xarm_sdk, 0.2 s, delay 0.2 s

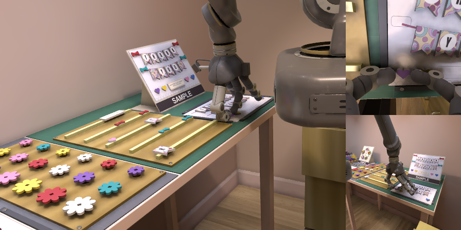R 294 -266 4, -2 -9 -100, -33 -94 9, 22, tips 0 -24 158, 30 122 160, 0 21 161, -30 124 157. Camera 151 700 321, 29 -91 -30, -96 -28 -9
arm.set_servo_cartesian([294.5, -265.9, 3.9, 174.7, -0.4, -19.5])
arm.set_gripper_position(123)
arm.move_thumb(0.0, -23.9, 157.9)
arm.move_index(30.3, 121.6, 159.8)
arm.move_middle(0.0, 21.5, 160.6)
arm.move_ring(-30.3, 124.3, 157.4)

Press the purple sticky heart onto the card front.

arm.set_servo_cartesian([294.5, -265.9, 7.9, 174.7, -0.4, -19.5])
arm.move_thumb(0.0, -24.6, 158.5)
arm.move_index(30.3, 124.7, 156.7)
arm.move_middle(0.0, 21.8, 161.1)
arm.move_ring(-30.3, 122.8, 159.3)
